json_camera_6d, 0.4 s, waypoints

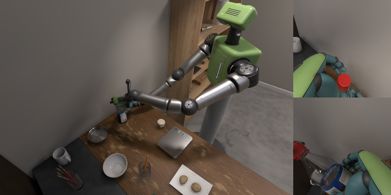R -192 102 1244, -52 64 -57, -85 -32 41, 58, tips 16 9 124, 20 82 125, 4 82 125, -12 80 122, -28 80 109. L -205 18 1150, -14 12 98, 96 -22 16, 45, tips 16 -17 124, 24 -75 126, 6 -78 125, -10 -41 62, -22 -40 56. Camera 1012, -5 -74 -67
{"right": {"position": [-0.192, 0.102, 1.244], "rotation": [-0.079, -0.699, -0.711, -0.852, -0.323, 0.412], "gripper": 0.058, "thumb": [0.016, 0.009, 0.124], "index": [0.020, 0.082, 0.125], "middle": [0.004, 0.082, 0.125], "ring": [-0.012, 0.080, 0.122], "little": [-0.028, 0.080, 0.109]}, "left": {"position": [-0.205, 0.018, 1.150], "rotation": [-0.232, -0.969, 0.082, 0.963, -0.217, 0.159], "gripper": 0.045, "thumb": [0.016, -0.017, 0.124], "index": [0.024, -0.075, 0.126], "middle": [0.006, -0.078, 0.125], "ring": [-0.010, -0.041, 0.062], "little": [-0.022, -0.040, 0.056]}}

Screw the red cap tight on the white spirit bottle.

{"right": {"position": [-0.192, 0.102, 1.244], "rotation": [-0.079, -0.699, -0.711, -0.852, -0.322, 0.412], "gripper": 0.043, "thumb": [0.016, 0.035, 0.120], "index": [0.020, 0.068, 0.123], "middle": [0.004, 0.075, 0.124], "ring": [-0.012, 0.077, 0.122], "little": [-0.028, 0.080, 0.109]}, "left": {"position": [-0.202, 0.018, 1.149], "rotation": [-0.505, -0.863, -0.005, 0.780, -0.459, 0.426], "gripper": 0.043, "thumb": [0.015, -0.018, 0.124], "index": [0.023, -0.075, 0.126], "middle": [0.006, -0.076, 0.126], "ring": [-0.010, -0.041, 0.065], "little": [-0.022, -0.040, 0.059]}}
